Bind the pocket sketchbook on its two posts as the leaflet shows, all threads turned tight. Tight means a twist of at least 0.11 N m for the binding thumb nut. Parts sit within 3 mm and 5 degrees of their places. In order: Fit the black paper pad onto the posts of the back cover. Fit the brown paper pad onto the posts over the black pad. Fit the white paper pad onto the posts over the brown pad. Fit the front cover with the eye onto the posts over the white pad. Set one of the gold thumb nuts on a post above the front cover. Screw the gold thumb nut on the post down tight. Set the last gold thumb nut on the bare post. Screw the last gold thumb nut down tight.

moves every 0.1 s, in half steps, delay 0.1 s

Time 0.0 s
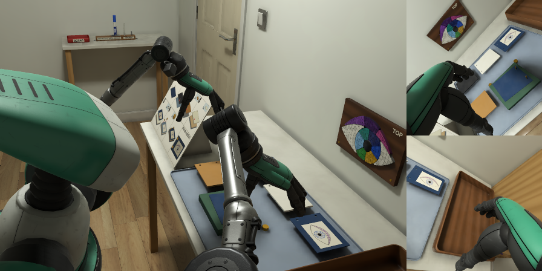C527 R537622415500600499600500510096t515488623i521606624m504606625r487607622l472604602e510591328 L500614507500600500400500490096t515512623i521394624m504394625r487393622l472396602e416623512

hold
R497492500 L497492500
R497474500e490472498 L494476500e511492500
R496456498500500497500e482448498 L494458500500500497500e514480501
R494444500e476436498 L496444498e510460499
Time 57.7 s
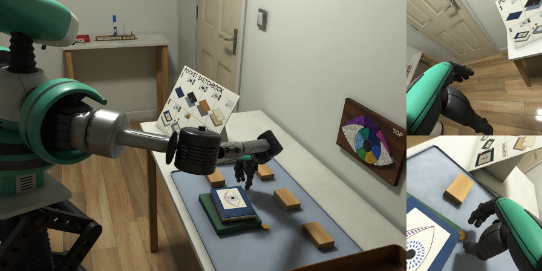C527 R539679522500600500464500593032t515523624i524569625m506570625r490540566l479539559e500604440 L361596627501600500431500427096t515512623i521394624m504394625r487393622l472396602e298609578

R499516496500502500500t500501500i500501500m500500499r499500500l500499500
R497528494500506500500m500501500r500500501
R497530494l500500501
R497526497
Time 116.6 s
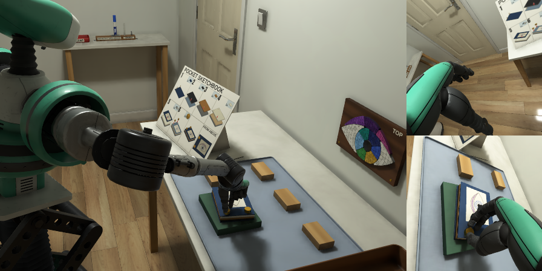C527 R522672479500600499518501598017t516533623i523564625m506565624r490539561l479540556e475585395 L361596627501600500431500427096t515512623i521394624m504394625r487393622l472396602e298609578

R501498501500404500500t500494501i500503501r500501503l500500502
R501500501500392500500
R500500500500384500500
R500500500500382500500l500500501
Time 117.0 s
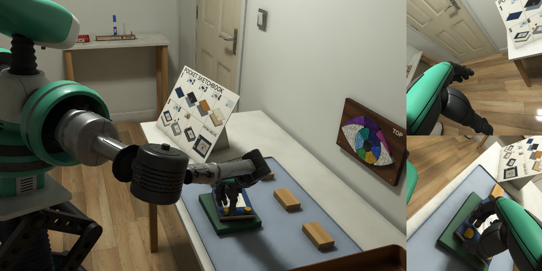C527 R522672479500600500447500585032t515523625i524570626m506570625r490540566l478540559e483595401 L361596627501600500431500427096t515512623i521394624m504394625r487393622l472396602e298609578

R501500499499382499500e548554578
R500500497497382497500
R501498499497382497500
R500500500496382498500
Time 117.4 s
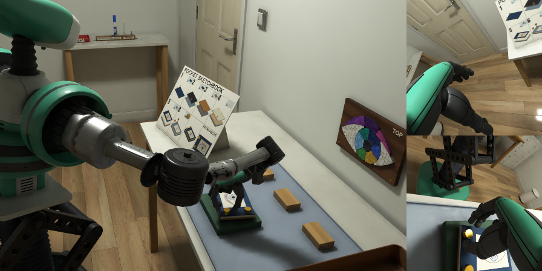C527 R522672479500600502401500513032t515523625i524570626m506570625r490540566l478540559e493607417 L361596627501600500431500427096t515512623i521394624m504394625r487393622l472396602e298610578

R500502500497382497500e520510557
R501502499497382497500
R501500499497382497500e510482526
R501500499497380497500e508472512
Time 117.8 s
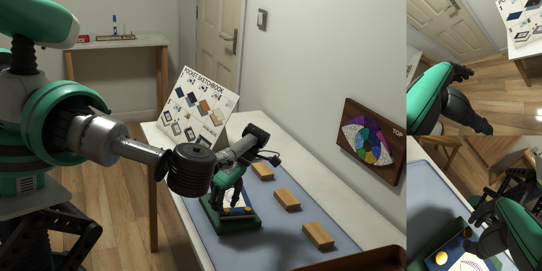C527 R522672479499600502427501432032t515523625i524570626m506570625r490540566l478540559e497610428 L361596627501600500431500427096t515512623i521394624m504394625r487393622l472396602e298609578

R501500499499380496500
R500502500499382499500
R500500500499384499500
R500500500499384499500
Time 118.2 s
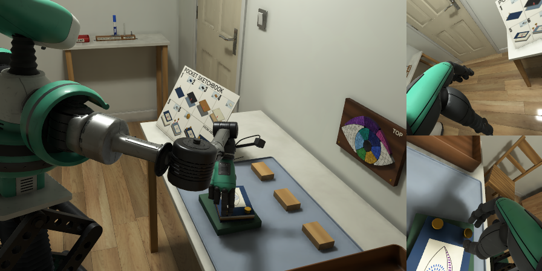C527 R522672479500600501507501400032t515523625i524570626m506570625r490540566l478540559e497605427 L361596627501600499431500427096t515512623i521394624m504394625r487393622l472396602e298609578

R500500500499382499500
R500502500500382500500
R499502499501382499500
R499504499501382499500
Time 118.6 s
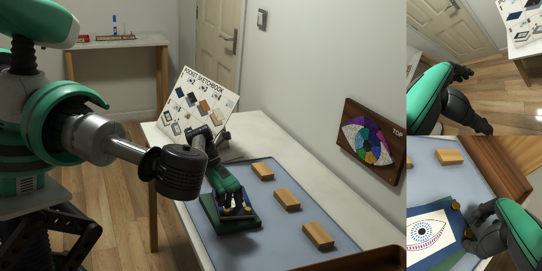C527 R522672479499600500581501441032t515523625i524570626m506570625r490540566l478540559e492602414 L361596627501600499431500427096t515512623i521394624m504394625r487393622l472396602e298609578

R499504499500382500500
R500502500500382500500
R500502500501388499500e435472438
R501502499503400500500e452470460
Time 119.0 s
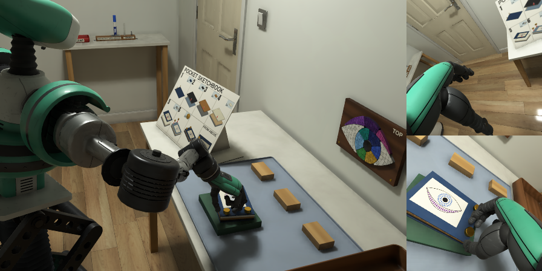C527 R522673479499600498597501525032t515523625i524570626m506570625r490540566l478540559e478596397 L361596627501600500431500427096t515512623i521394624m504394625r487393622l472396602e298609578

R501502499503412500500e474458481
R504500499504440499500
R506498500504474499500
hold
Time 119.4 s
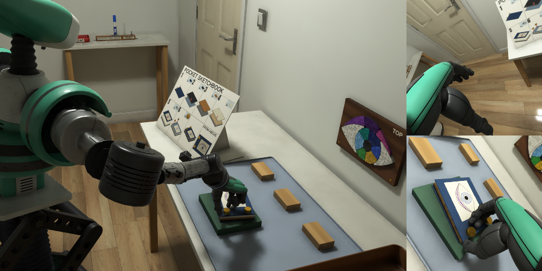C527 R522674479500600499569500572032t515523625i524570626m506570625r490540566l478540559e472589392 L361596627501600500431500427096t515512623i521394624m504394625r487393622l472396602e298609578

hold
Rt500502500i500497500m500499500
Rt500508500i500492500m500493500
R501498499t500513500i500488500m500488500
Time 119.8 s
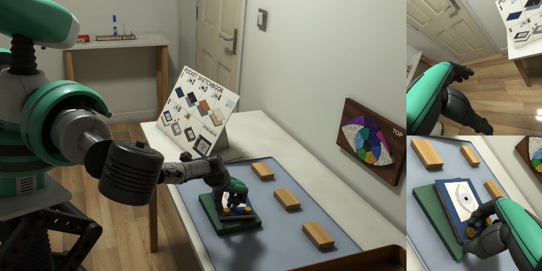C527 R522674479500600500569500573029t515524625i524568626m506569625r490540566l478540559e472589392 L361596627501600500431500427096t515512623i521394624m504394625r487393622l472396602e298609578

Ri500493500m500489500
Rt500505500i500494500m500494500
Rt500507497i499494498m500497498
Rt501516494i498490496m499493496r500500497l501500498
Rt501514494i498492496m499494496
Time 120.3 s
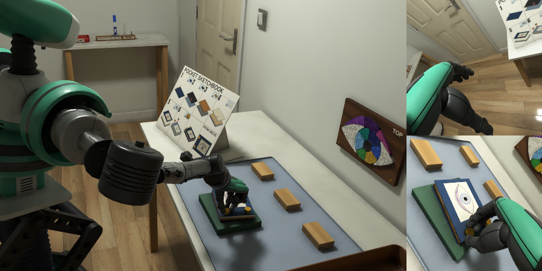C527 R522673479500600500569500572013t515533625i524560627m506560626r490540566l478540559e472589392 L361596627501600500431500427096t515512623i521394624m504394625r487393622l472396602e298609578

Rt501512497i499493498m500494498r500500497l501500497
Rt500506499i499495499m500497499r500500497
Rl500500498
R501506499499502501500r500501499
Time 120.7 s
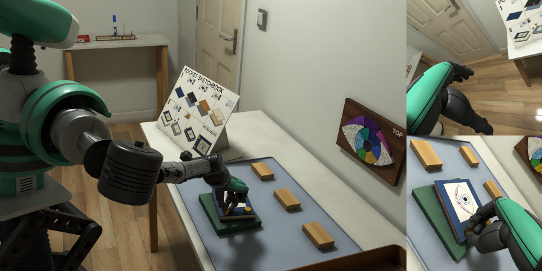C527 R522673479500600500569500572003t516539623i524556625m506559625r490540562l479540556e472589392 L361596627501600500431500427096t515512623i521394624m504394625r487393622l472396602e298609578

R499506499499532501500
R499508499499574501500
R500508497500598500500
R500506497500606500500t502503499m500495499r500500499
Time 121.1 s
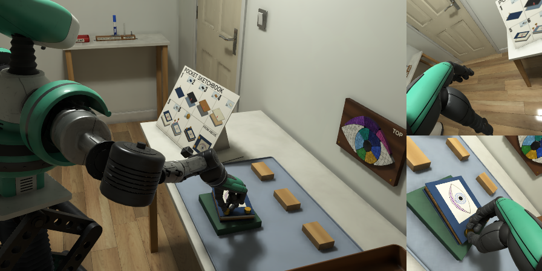C527 R522673479499600500585501553003t514540623i523556625m506560625r490541561l479540555e473591393 L361596627501600500431500427096t515512623i521394624m504394625r487393622l472396602e298609578

R501508499500608500500t502505498i499496498m500495498l500501499
R501508499499608501500t501506498m500495498r500501498
R500508497499606501500t501508497i499496498r500501498l500501498
R499508499499606501500t502509497i499495499m500495498r500501498
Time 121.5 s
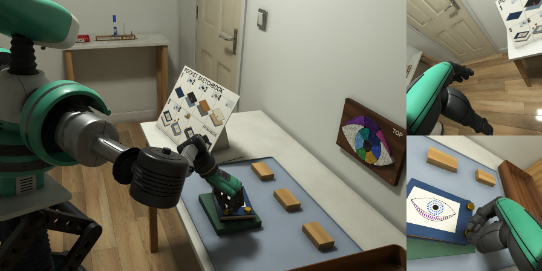C527 R522673479500600501597500477003t515539623i523555624m506558625r490541560l478540554e485599403 L361596627501600500431500427096t515512623i521394624m504394625r487393622l472396602e298609578

R499508499499608501500t502510496m500494497r500501498l500501498
R499506499499608501500t502511496i499494498
R499508499499606501500
R499508499500606503500t502510496i499496498r500500498l500500499
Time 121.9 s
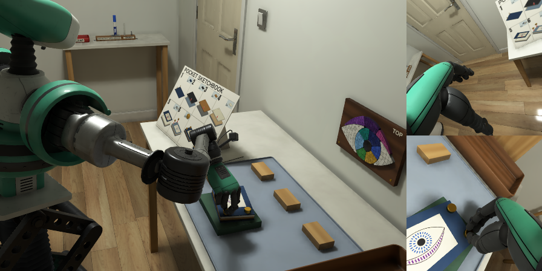C527 R522673479500600501552500415003t514538623i523554624m506558625r490543558l478542552e494607419 L361596627501600500431500427096t515512623i521394624m504394625r487393622l472396602e298609578

R499508499500606503500t502510497
R500506500500606503500i499497499m500495498
R500506500499606501500t502511496i499496498
R500506500499606501500i499496499
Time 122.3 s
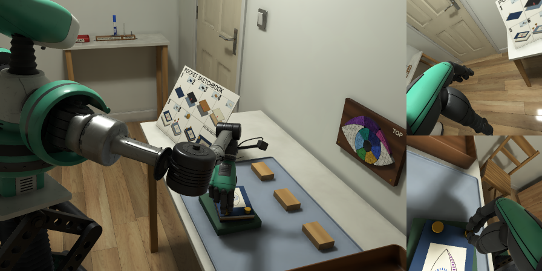C527 R522673479500600501477501403003t514538623i523554624m506558625r490543556l478542551e497608429 L361596627501600500431500427096t515512623i521394624m504394625r487393622l472396602e298609578

R500508500501608501500t503510497
R500506500501608501500
R500506500501606501500t503509497i499497499r499501500
R500508500500606500500t503507497m499496498
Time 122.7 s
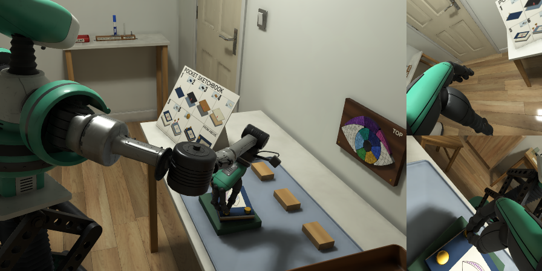C527 R522673479500600500415500448002t514538623i523553624m507558625r490542556l478542551e497609428 L361596627501600500431500427096t515512623i521394624m504394625r487393622l472396602e298609578

R501508499500608500500t502506498i500498499
R501506499501608501500
R501506499501606501500t503508498
R501506499500606500500t503510497i499497499m500495498
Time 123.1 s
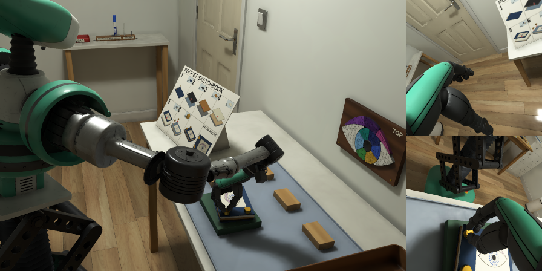C527 R522673479500600500403500524002t513538623i523553624m506558625r489543556l478542551e493607418 L360596627501600499431500427096t515512623i521394624m504394625r487393622l472396602e298609578

R501506499500608500500
R501506499500608500500t503509497
R500508497501608501500t503508497i499497499m500495498
R502508496503606500500
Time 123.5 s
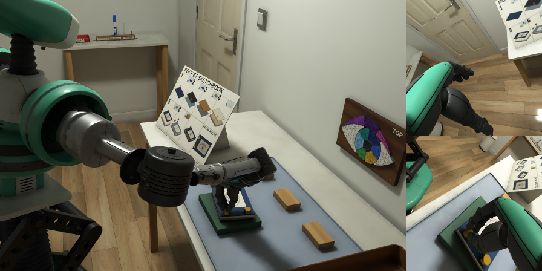C527 R522673479500600499448501585002t514539623i524554624m506558625r489543556l478542551e484598403 L360596627501600500431500427096t515512623i521394624m504394625r487393622l472396602e298609578

R502508496500606500500t502507498m500496498
R503508494499602496500
R500506497501574499500
R499506501504534502500
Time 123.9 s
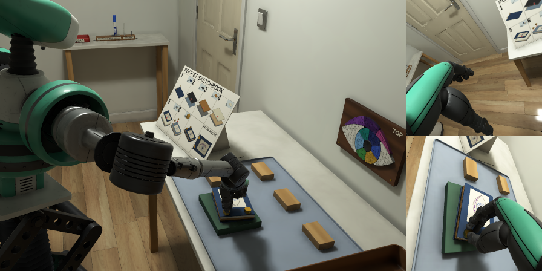C527 R522673479501600498523501597002t514539623i524554624m506558625r489543556l478542551e476585396 L360596627501600500431500427096t515512623i521394624m504394625r487393622l472396602e298609578

R499506501503510503500t503506498i499497499
Ri499498499
R500500500500500500500
Rt503502499i499500500m500498499r500499501l501500501
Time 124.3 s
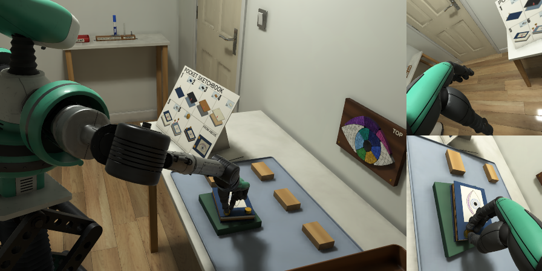C527 R522673479500600500538500593002t513539623i523554624m506559625r489543556l478542551e475582395 L361596627501600500431500427096t515512623i521394624m504394625r487393622l472396602e298609578

R499498501t502494501i500507501m500504500r500500503l501499504
R500496500499488501500t502487501i501510500m501510500r500498508l501498507
R500496500499468501500t501485502i501514501m501511501r500499505l500499504
R500498500500444500500t500490501
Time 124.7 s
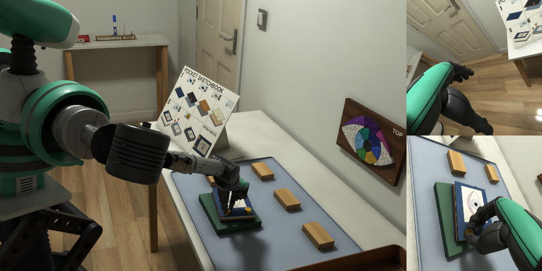C527 R522673479500600499534501594012t515534624i523560625m506563625r490542560l478540555e475582395 L361596627501600500431500427096t515512623i521394624m504394625r487393622l472396602e298609578

R500498500500426500500m500503500r500500502l500500502
R501498501500414500500i500502500
R501498501501400499500
R500500500501388499500r500499501
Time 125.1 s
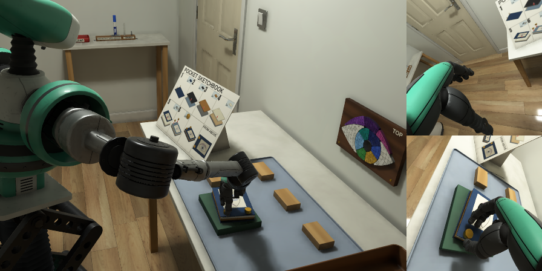C527 R522672479500600499484501599030t515524625i524569625m507570625r490541564l478540558e479591398 L361596627501600500431500427096t515512623i521394624m504394625r487393622l472396602e298609578

R500500500500382500500r500499501
R500500500497380500500l501499501
R500500500499382499500r500500501
R501500499497382497500e536540581
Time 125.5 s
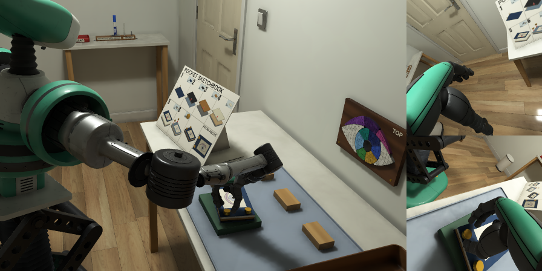C527 R522672479500600501415499552031t515524625i524570625m507570625r490540565l478539559e490604411 L361596627501600500431500427096t515512623i521394624m504394625r487393622l472396602e298609578

R501500499497382497500
R501500499497382497500
R500502500497382497500e516502547
R500500500497382497500e516476532
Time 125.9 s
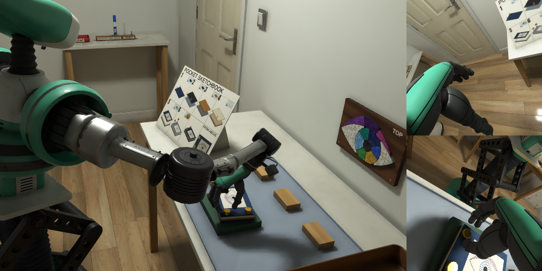C527 R522672479499600502405500468031t515524625i524570625m507570625r490541566l479539560e496611426 L361596627501600500431500427096t515512623i521394624m504394625r487393622l472396602e298609578

R501500499497382497500e512466519
R501500499497382497500
R501500499500382497500
R499502499500382500500
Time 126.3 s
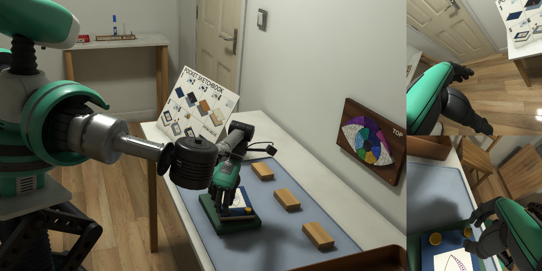C527 R522672479500600500465500406031t515524625i524570625m507570625r490541566l479539560e498606430 L361596627501600500431500427096t515512623i521394624m504394625r487393622l472396602e298609578

R499500499500382500500
R500500500500382500500
R500500500501382499500
R499504501500382497500
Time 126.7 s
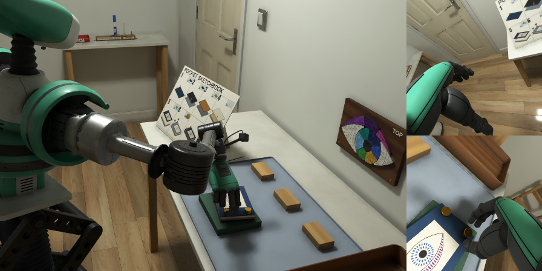C527 R522672479499600500550501413031t515524625i524570625m507570625r490541566l479539560e494604420 L361596627501600500431500427096t515512623i521394624m504394625r487393622l472396602e298609578

R500504500500382497500
R499504499500384500500
R499504499501384501500e430474415
R500504500503384500500
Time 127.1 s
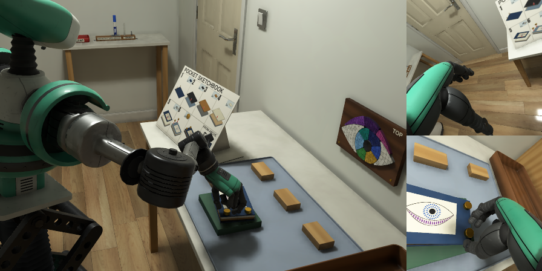C527 R522673479499600499599501483031t515524625i524570625m507570625r490541566l479539560e484599402 L361596627501600499431500427096t515512623i521394624m504394625r487393622l472396602e298609578

R500502500504394499500
R500502497503406500500e466464475
R504500499503426500500e486458491
R507500499504462499500
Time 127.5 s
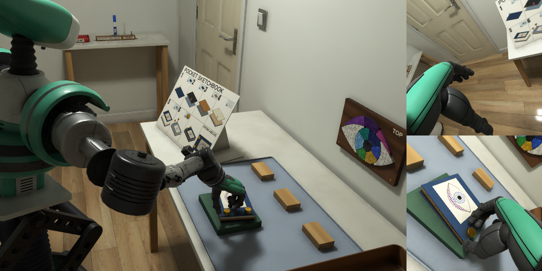C527 R521674479499600499581502559031t515524625i524570625m507570625r490541566l479539560e472593392 L361596627501600500431500427096t515512623i521394624m504394625r487393622l472396602e298609578

hold
R501498499500500500500
hold
hold
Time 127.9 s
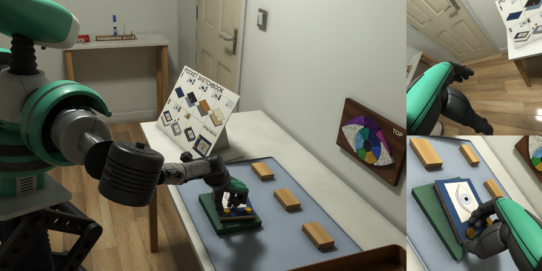C527 R522674479500600500569501572031t515524625i524570625m507570625r490541566l479539560e472589392 L361596627501600500431500427096t515512623i521394624m504394625r487393622l472396602e298609578

Rt500505500i500496500m500496500
Rt500511500i500490500m500490500
Rt500512500i500488500m500488500
Rt500505498i499498499m500498499
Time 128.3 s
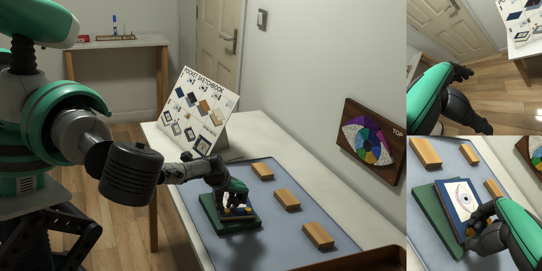C527 R522674479500600499570501572018t515531625i524563626m507563625r490541566l479539560e472589392 L361596627501600500431500427096t515512623i521394624m504394625r487393622l472396602e298609578

Rt501513495i499496498m499496497r500500498l500501498
Rt502523490i498492496m499491494r500500497l501500497
Rt502522492i498490497m499489496l501500497
Rt501512496i499495499m500494498r500500497l501500497
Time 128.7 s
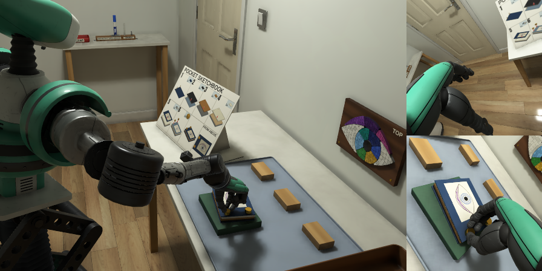C527 R522673479500600500570501572004t516540622i523557623m506561624r490540564l479539558e472589392 L361596627501600500431500427096t515512623i521394624m504394625r487393622l472396602e298609578

Rt501511496r500500497
Rt502512496i500497499m500493497l500500498
Rt502513495i500496499r500500497l500500498
Rt502514494i499496498m500492496l500501498
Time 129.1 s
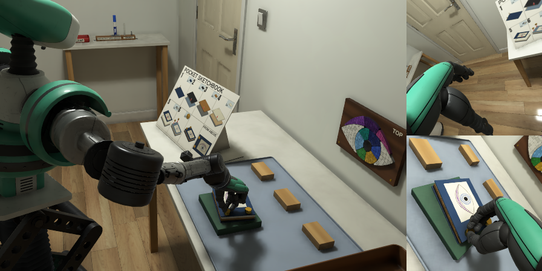C527 R522673479500600500570501572004t516540622i523557624m506561624r490540561l479539555e472589392 L361596627501600500431500427096t515512623i521394624m504394625r487393622l472396602e298609578

Rt502515494i499495498r500501498
R500504500500506500500t502516493m500491496l500501499
R499506499500542500500t502517492i499494497r500501499l500501499
R499506499500582503500t502518492m499490495r500501498l500501499
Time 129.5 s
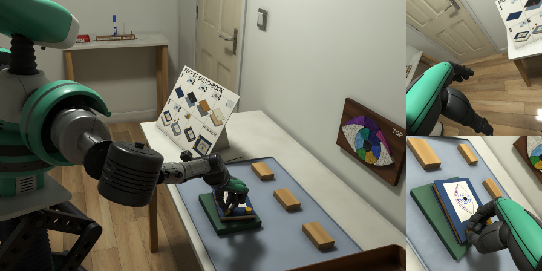C527 R522673479500600500573501568003t515540622i523557624m506561625r490541558l478541553e472589392 L361596627501600500431500427096t515512623i521394624m504394625r487393622l472396602e298609578

R501506499501602501500
R501506499500608500500t503519491i499492497m499488495r500501499l500501499
R501508499499608501500
R500508497499608501500
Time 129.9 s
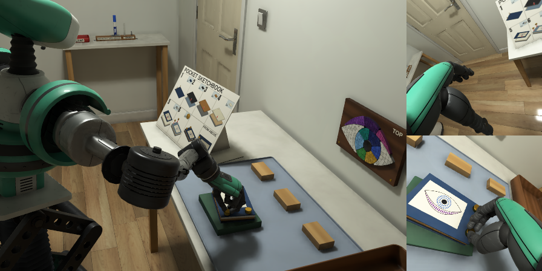C527 R522673479500600501600500500003t515541622i523556623m505561624r490542557l478542552e479595397 L360596627501600500431500427096t515512623i521394624m504394625r487393622l472396602e298609578

R500508497499606501500
R500508497499606501500m500489495r499501499
R500508497499608501500
R497508497499608501500
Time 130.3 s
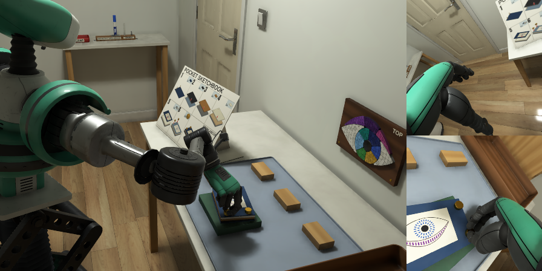C527 R522673479501600502571501430003t515541622i524556623m505561624r490543556l478542551e491603412 L361596627501600500431500427096t515512623i521394624m504394625r487393622l472396602e298609578

R497508497498606504500
R497508497498606504500
R496508498500606503500
R496508498499606501500
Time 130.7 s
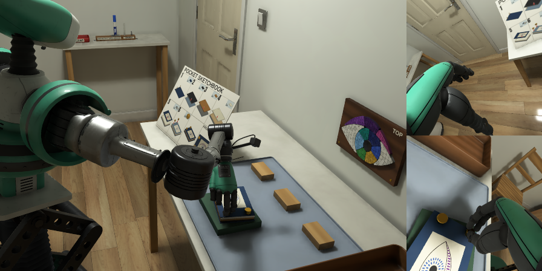C527 R522673479501600501500501400003t515541622i524556623m506561624r489543556l478542551e496609425 L361596627501600500431500427096t515512623i521394624m504394625r487393622l472396602e298609578

R497508500500606503500
R497506500501606501500
R497506500501606501500
R499506501501606501500
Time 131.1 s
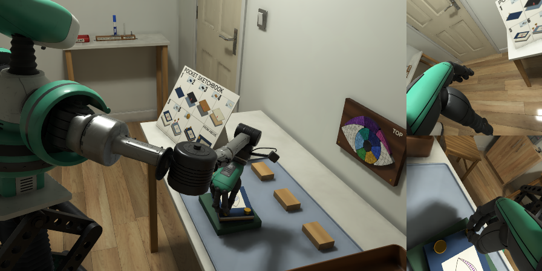C527 R522673478501600500429501429003t515541622i524556623m506561624r489543556l478542551e497609429 L361596627501600500431500427096t515512623i521394624m504394625r487393622l472396602e298609578

R499508501501606501500
R499506501501606501500
R500506500501606501500
R501506501501606501500
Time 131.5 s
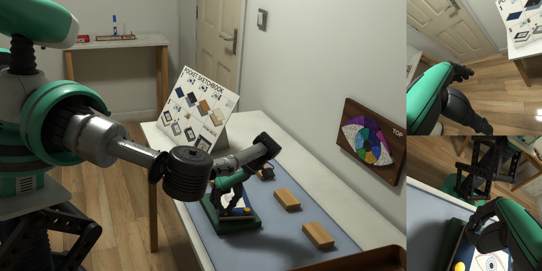C527 R522673478501600499400501500003t515541622i524556623m506561624r489543556l478542551e495609423 L361596627501600500431500427096t515512623i521394624m504394625r487393622l472396602e298609578

R501506501501608501500
R501506501500608500500
R501506501500606500500
R503508500501606499500
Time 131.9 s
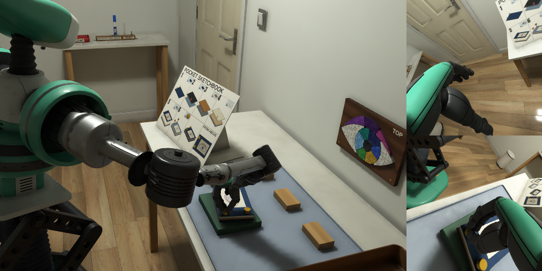C527 R522673479500600499429501571003t515541622i524556623m506561624r489543556l478542551e489602409 L360596627501600500431500427096t515512623i521394624m504394625r487393622l472396602e298609578

R503508500501606499500
R503508497500608500500
R503508497500608500500
R504508496501598499500
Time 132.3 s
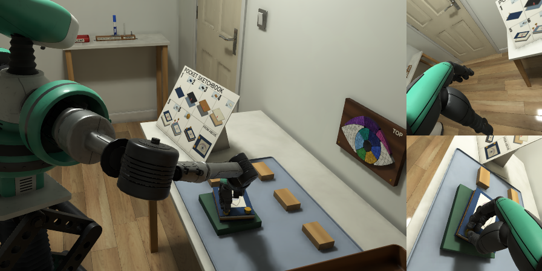C527 R522673479500600498501502600003t515541622i524556623m506561624r489543556l478542551e479591398 L360596627501600500431500427096t515512623i521394624m504394625r487393622l472396602e298609578

R501506499503560500500
R500506500503522500500
R500506500501506501500
hold
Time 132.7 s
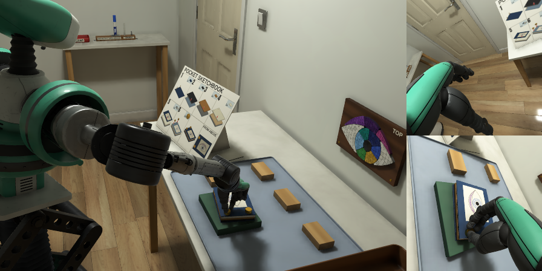C527 R522673479500600500537500593003t515541622i524556623m506561624r489543556l478542551e475582396 L361596627501600500431500427096t515512623i521394624m504394625r487393622l472396602e298609578

hold
R500500500t503518492
R501498499500496500500t502510496i499498499m500493497r500499502l501499501
R501498499499482499500t500494501i500507501m501502499r501498506l501498505
R500496497499462499500t500484503i501513502m501508501l501498507
